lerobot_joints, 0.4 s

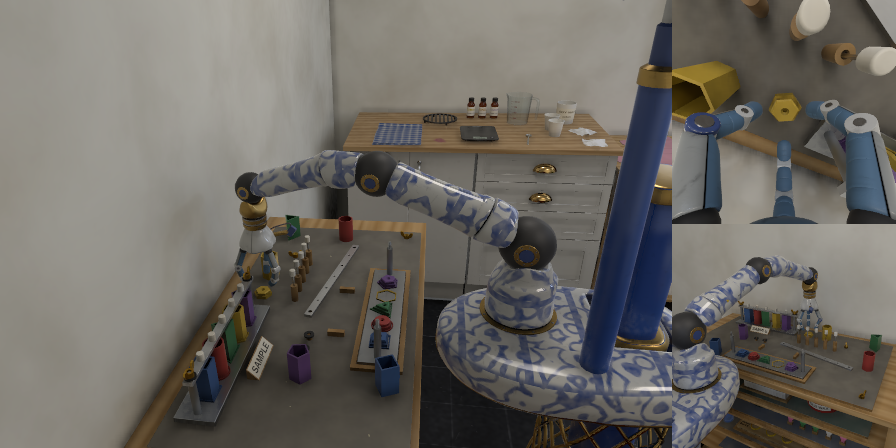R joints 8 63 -6 47 5 71 -102, 681 -119 949, -1 -1 -100, 2 100 -1, 54, tips 0 -35 147, 31 18 147, -30 18 147. Torso joints 590. Base. Camera 253 993 1681, 18 -88 -45, -98 -18 -4
{"j1.pos": 8.1, "j2.pos": 62.5, "j3.pos": -6.4, "j4.pos": 46.9, "j5.pos": 5.2, "j6.pos": 71.0, "j7.pos": -101.6, "grip.pos": 38, "thumb_x.pos": 0.0, "thumb_y.pos": -35.3, "thumb_z.pos": 146.7, "index_x.pos": 30.8, "index_y.pos": 17.7, "index_z.pos": 146.9, "middle_x.pos": -30.1, "middle_y.pos": 17.6, "middle_z.pos": 147.0, "t1.pos": 589.6, "forward.pos": 0.0, "left.pos": 0.0, "turn_left.pos": 0.0}

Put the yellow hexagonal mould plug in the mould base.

{"j1.pos": 8.1, "j2.pos": 62.8, "j3.pos": -5.8, "j4.pos": 46.7, "j5.pos": 4.6, "j6.pos": 70.8, "j7.pos": -104.6, "grip.pos": 38, "thumb_x.pos": 0.0, "thumb_y.pos": -35.0, "thumb_z.pos": 146.7, "index_x.pos": 30.9, "index_y.pos": 17.7, "index_z.pos": 146.8, "middle_x.pos": -30.3, "middle_y.pos": 17.5, "middle_z.pos": 147.0, "t1.pos": 589.6, "forward.pos": 0.0, "left.pos": 0.0, "turn_left.pos": 0.0}
